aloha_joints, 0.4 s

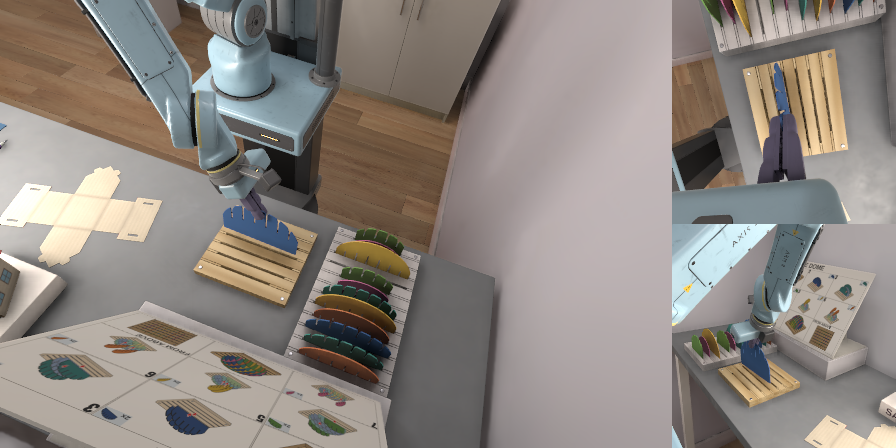R joints 15 42 47 126 -23 10 126, 450 242 913, 5 50 -87, 100 0 6, 1. Torso joints 532. Camera 779 448 1447, -56 -10 -82, -33 94 11
[0.259, 0.737, 0.826, 2.192, -0.393, 0.177, 2.204, 0.01, 0.532]

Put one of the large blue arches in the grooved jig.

[0.235, 0.739, 0.798, 2.192, -0.389, 0.152, 2.213, 0.01, 0.532]
